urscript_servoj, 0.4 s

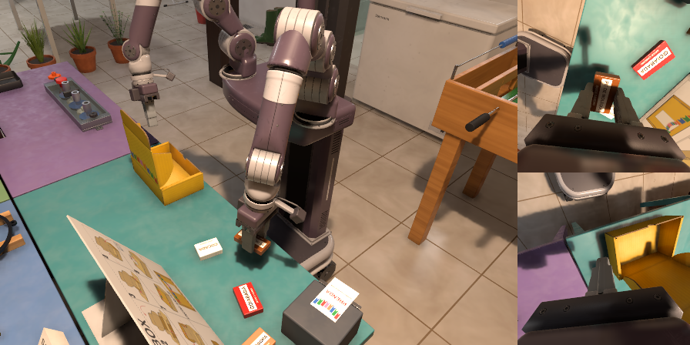R joints 12 31 -2 127 43 30 -50, 400 -185 116, 8 33 -94, 0 94 34, 0. L joints 32 38 9 97 9 37 -112, 427 389 86, 2 -10 -99, 96 29 -1, 39. Torso joints 641. Base. Camera 813 880 765, -49 -62 -61, -79 61 2
servoj([0.2176, 0.5466, -0.0337, 2.2209, 0.7473, 0.5290, -0.8766]) # right
rq_move(255) # right
servoj([0.5505, 0.6664, 0.1627, 1.6978, 0.1578, 0.6521, -1.9577]) # left
rq_move(150) # left
set_torso([0.641])
set_base([0.000, 0.000, 0.0000])

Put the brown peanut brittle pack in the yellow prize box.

servoj([0.2186, 0.5461, -0.0333, 2.2215, 0.7484, 0.5289, -0.8789]) # right
servoj([0.5247, 0.6344, 0.1770, 1.7400, 0.1712, 0.6121, -1.8763]) # left
rq_move(160) # left
set_base([0.000, 0.000, 0.0001])
